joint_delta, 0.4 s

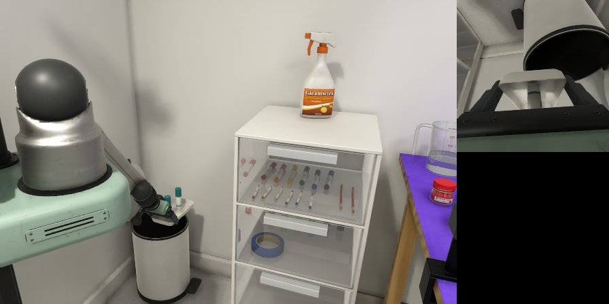R joints -81 103 -33 78 -5 -21 68, 425 431 450, 49 29 -82, -51 86 0, 99. Torso joints 503. Base. Camera -61 -666 1172, 55 76 -35, 81 -58 1

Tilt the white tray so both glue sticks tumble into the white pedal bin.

R494493499502493528495489 B500500500
